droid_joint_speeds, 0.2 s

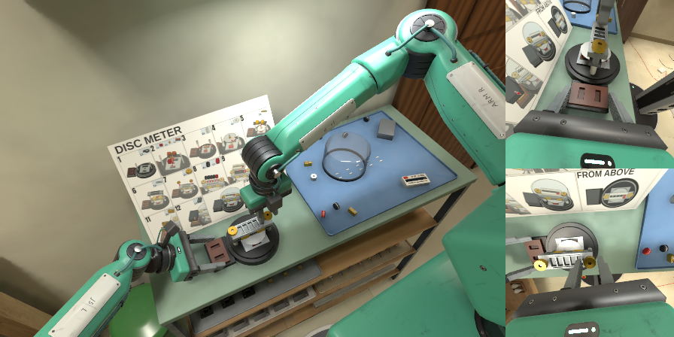R joints 110 9 -111 106 -75 68 89, 468 55 103, 0 0 -100, 3 -100 0, 29. L joints 81 68 -105 111 -41 44 -86, 480 210 28, -6 -82 -57, -100 8 0, 72. Torso joints 599. Base. Camera 109 242 763, 59 -26 -76, -48 -87 -7

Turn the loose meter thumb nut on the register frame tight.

[-0.14, 0.05, 0.15, -0.01, -0.13, 0.16, -1.89, 0.73, 0.00, 0.00, 0.00, 0.00, 0.00, 0.00, 0.00, 0.44, 0.001, 0.000, 0.000, 0.00]
